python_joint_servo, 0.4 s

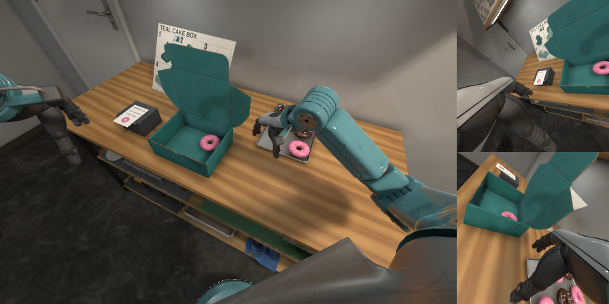R joints 24 42 -11 128 34 -91 27, 468 -281 112, -1 -2 -100, 100 10 -1, 95, tips 15 -8 124, 21 101 125, 4 102 125. L joints 107 45 -83 121 66 -89 75, 500 158 273, 0 0 -100, -100 0 0, 96, tips 15 12 123, 21 -106 124, 4 -106 125. Torso joints 268. Base. Camera 154 -28 537, 59 -24 -77, -37 -93 0
right.servo_j([0.416, 0.727, -0.196, 2.235, 0.601, -1.591, 0.467])
right.gripper.move(0.095)
right.move_thumb(0.015, -0.008, 0.124)
right.move_index(0.021, 0.101, 0.125)
right.move_middle(0.004, 0.102, 0.125)
left.servo_j([1.876, 0.789, -1.446, 2.112, 1.152, -1.548, 1.306])
left.gripper.move(0.096)
left.move_thumb(0.015, 0.012, 0.123)
left.move_index(0.021, -0.106, 0.124)
left.move_middle(0.004, -0.106, 0.125)
torso.move(0.268)
base.move(0.000, 0.000, 0.000)

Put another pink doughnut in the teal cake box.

right.servo_j([0.511, 0.756, -0.151, 1.895, 0.662, -1.435, 0.312])
right.move_thumb(0.015, -0.009, 0.124)
left.servo_j([1.877, 0.789, -1.446, 2.112, 1.152, -1.549, 1.306])
